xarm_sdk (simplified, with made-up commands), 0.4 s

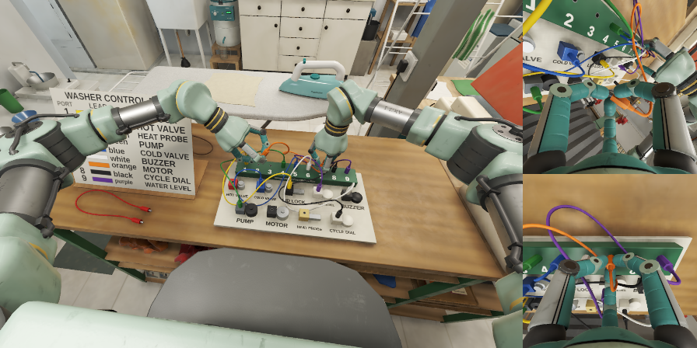R 576 -133 885, 2 2 -100, -50 -86 -2, 9, tips 0 -11 145, 11 7 146, -11 7 145. L 503 51 973, -1 -70 -71, 87 -36 35, 10, tips 0 15 132, 9 -5 131, -12 -7 131. Base. Camera 100 9 1405, 62 7 -78, 12 -99 0
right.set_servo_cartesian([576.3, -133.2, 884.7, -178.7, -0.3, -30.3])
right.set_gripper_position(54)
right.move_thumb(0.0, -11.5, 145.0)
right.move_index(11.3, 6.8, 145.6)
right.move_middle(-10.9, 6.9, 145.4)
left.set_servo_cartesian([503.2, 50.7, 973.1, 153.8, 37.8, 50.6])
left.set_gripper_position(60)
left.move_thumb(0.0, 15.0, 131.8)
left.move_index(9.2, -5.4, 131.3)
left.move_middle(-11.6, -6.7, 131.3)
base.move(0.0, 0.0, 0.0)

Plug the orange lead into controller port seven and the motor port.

right.set_servo_cartesian([576.4, -132.6, 884.7, -178.7, -0.2, -30.2])
right.set_gripper_position(185)
right.move_thumb(0.0, -21.8, 146.4)
right.move_index(20.3, 11.8, 146.6)
right.move_middle(-21.9, 12.5, 146.3)
left.set_servo_cartesian([504.2, 51.0, 972.8, 153.8, 37.8, 50.6])
left.set_gripper_position(0)
left.move_thumb(0.0, 10.1, 128.9)
left.move_index(7.9, -4.4, 130.4)
left.move_middle(-6.3, -0.1, 125.8)
